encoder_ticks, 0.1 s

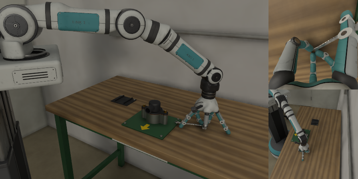R joints 8 85 42 1 54 -66, 752 -95 10, -2 2 -100, 55 84 1, 12, tips 0 -14 132, 101 -33 139, 9 12 133, -8 11 132, -102 -34 138. Torso joints 866. Base. Camera 159 -820 546, 31 88 -37, 94 -34 -1
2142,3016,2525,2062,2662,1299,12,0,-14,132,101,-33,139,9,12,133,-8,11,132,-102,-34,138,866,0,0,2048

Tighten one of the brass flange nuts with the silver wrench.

2150,3034,2487,2057,2679,1391,0,0,-10,130,97,-32,142,7,9,131,-8,10,132,-102,-33,139,866,0,0,2048
